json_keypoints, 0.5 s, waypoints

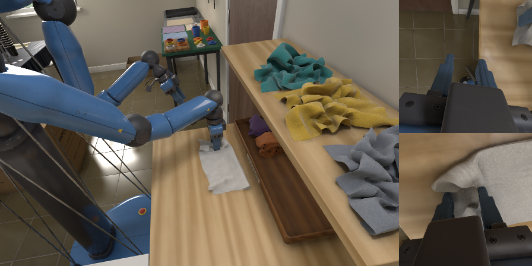R 534 82 14, 0 -1 -100, 5 -100 1, 42. L 419 277 140, 46 -8 -88, -17 -99 0, 37. Base. Camera 416 -601 668, 6 76 -65, 99 -14 -8
{"right": {"points": [533.6, 83.0, 133.6, 532.3, 112.9, 13.4, 535.2, 50.9, 13.9]}, "left": {"points": [364.0, 285.7, 245.9, 414.6, 248.5, 139.8, 424.2, 304.7, 140.0]}, "base": [0.0, 0.0, 0.000]}

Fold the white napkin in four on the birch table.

{"right": {"points": [533.0, 72.8, 129.4, 531.9, 92.2, 9.1, 533.9, 50.1, 9.7]}, "left": {"points": [364.8, 285.6, 245.8, 415.4, 248.3, 139.6, 425.0, 304.6, 139.8]}}
